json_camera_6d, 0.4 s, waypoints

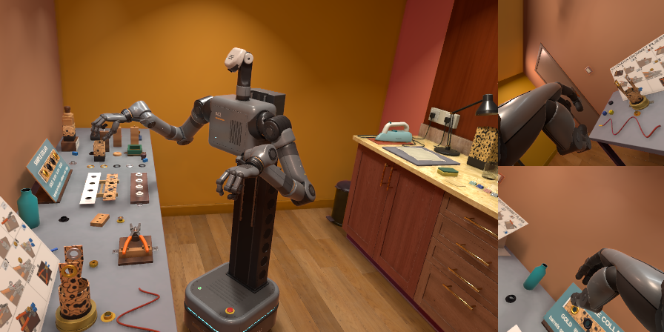R -658 -135 1651, -52 85 -7, -60 -42 -69, 26, tips 16 25 124, 25 68 124, 6 68 124, -13 40 66. L -73 100 1164, -38 91 -18, 39 33 86, 14, tips 17 -25 108, 26 -67 109, 6 -43 75, -13 -40 66. Base. Camera 809, 9 -93 -34
{"right": {"position": [-0.658, -0.135, 1.651], "rotation": [0.616, 0.311, -0.724, -0.595, -0.418, -0.686], "gripper": 0.026, "thumb": [0.016, 0.025, 0.124], "index": [0.025, 0.068, 0.124], "middle": [0.006, 0.068, 0.124], "ring": [-0.013, 0.040, 0.066]}, "left": {"position": [-0.073, 0.100, 1.164], "rotation": [-0.842, -0.253, 0.476, 0.387, 0.332, 0.861], "gripper": 0.014, "thumb": [0.017, -0.025, 0.108], "index": [0.026, -0.067, 0.109], "middle": [0.006, -0.043, 0.075], "ring": [-0.013, -0.040, 0.066]}, "base": [0.000, 0.000, 0.000]}

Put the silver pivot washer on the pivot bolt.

{"right": {"position": [-0.658, -0.135, 1.651], "rotation": [0.615, 0.312, -0.724, -0.595, -0.419, -0.686], "gripper": 0.026, "thumb": [0.016, 0.026, 0.124], "index": [0.026, 0.068, 0.124], "middle": [0.006, 0.068, 0.124], "ring": [-0.013, 0.040, 0.066]}, "left": {"position": [-0.072, 0.100, 1.164], "rotation": [-0.842, -0.253, 0.476, 0.386, 0.333, 0.860], "gripper": 0.014, "thumb": [0.017, -0.025, 0.108], "index": [0.026, -0.068, 0.110], "middle": [0.006, -0.043, 0.074], "ring": [-0.013, -0.040, 0.066]}, "base": [-0.005, 0.001, -0.247]}
